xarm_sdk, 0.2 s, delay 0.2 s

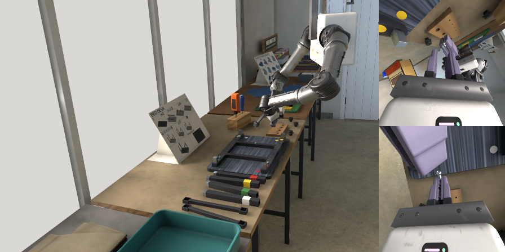R 351 191 86, 21 58 -79, 94 -34 0, 2. L 357 240 130, -24 -67 -71, 48 -72 51, 20. Base. Camera 565 2135 754, 13 -94 -32, -99 -11 -8
right.set_servo_cartesian([350.5, 190.8, 85.7, 179.7, -38.0, 70.3])
right.set_gripper_position(21)
left.set_servo_cartesian([357.5, 240.4, 130.3, 144.2, 29.3, 14.3])
left.set_gripper_position(177)
base.move(0.0, 0.0, 0.0)

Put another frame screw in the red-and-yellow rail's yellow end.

right.set_servo_cartesian([350.5, 190.7, 85.6, 179.7, -38.0, 70.3])
right.set_gripper_position(1)
left.set_servo_cartesian([352.4, 221.9, 111.5, 144.2, 29.3, 14.3])
base.move(0.0, 0.1, 0.0)
